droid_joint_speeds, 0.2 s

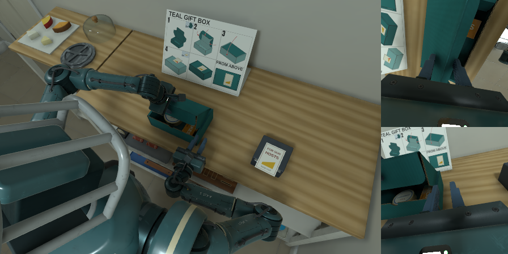R joints 38 36 -93 130 -45 -96 87, 408 -101 972, 99 -3 -15, -3 -100 3, 24. L joints 89 27 -89 106 69 -85 -13, 483 55 1019, 35 -3 -94, -94 4 -35, 39. Torso joints 443. Base. Camera 55 -288 1778, 42 27 -87, 41 -91 -8

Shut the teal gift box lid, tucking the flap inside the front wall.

[0.11, 0.53, -0.29, 0.09, -0.30, 0.35, -0.14, 0.78, -0.13, 0.12, -0.29, 0.61, -0.94, 0.10, 0.62, 0.65, 0.000, 0.000, 0.000, 0.00]
